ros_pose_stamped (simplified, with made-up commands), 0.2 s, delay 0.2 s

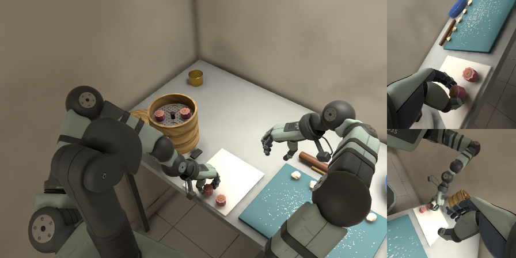R 495 -160 261, -2 14 -99, -8 99 14, 34, tips 13 16 104, 18 62 106, 3 63 105, -11 63 102. L 457 32 45, 0 0 -100, -86 51 1, 26, tips 13 -19 104, 19 -58 105, 5 -57 105, -8 -34 52. Base. Camera -144 -306 1022, 60 37 -72, 46 -89 -7
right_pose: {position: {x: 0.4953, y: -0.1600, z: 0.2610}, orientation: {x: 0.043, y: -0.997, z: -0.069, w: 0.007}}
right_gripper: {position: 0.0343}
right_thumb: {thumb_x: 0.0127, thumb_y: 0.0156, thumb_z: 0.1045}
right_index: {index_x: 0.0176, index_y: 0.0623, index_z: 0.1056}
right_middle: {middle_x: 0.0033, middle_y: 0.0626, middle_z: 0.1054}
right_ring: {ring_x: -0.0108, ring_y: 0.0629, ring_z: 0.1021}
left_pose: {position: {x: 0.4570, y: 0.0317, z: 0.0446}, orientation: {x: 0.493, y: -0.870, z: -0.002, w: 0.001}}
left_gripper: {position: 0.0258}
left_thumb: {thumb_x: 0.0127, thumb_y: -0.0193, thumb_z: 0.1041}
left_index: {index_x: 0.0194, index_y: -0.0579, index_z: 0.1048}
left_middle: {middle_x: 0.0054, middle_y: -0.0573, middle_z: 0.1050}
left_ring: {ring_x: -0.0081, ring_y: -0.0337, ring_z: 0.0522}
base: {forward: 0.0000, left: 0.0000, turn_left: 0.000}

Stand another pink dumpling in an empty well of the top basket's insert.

right_pose: {position: {x: 0.4947, y: -0.1602, z: 0.2613}, orientation: {x: 0.043, y: -0.997, z: -0.069, w: 0.007}}
right_gripper: {position: 0.0345}
right_thumb: {thumb_x: 0.0128, thumb_y: 0.0149, thumb_z: 0.1049}
right_index: {index_x: 0.0176, index_y: 0.0616, index_z: 0.1059}
right_middle: {middle_x: 0.0033, middle_y: 0.0628, middle_z: 0.1059}
right_ring: {ring_x: -0.0108, ring_y: 0.0630, ring_z: 0.1021}
left_pose: {position: {x: 0.4693, y: 0.0546, z: 0.1265}, orientation: {x: 0.462, y: -0.887, z: -0.003, w: 0.001}}
left_gripper: {position: 0.0104}
left_thumb: {thumb_x: 0.0130, thumb_y: -0.0228, thumb_z: 0.1038}
left_index: {index_x: 0.0192, index_y: -0.0569, index_z: 0.1047}
left_middle: {middle_x: 0.0054, middle_y: -0.0550, middle_z: 0.1042}
left_ring: {ring_x: -0.0081, ring_y: -0.0342, ring_z: 0.0516}
base: {forward: 0.0001, left: 0.0001, turn_left: 0.000}
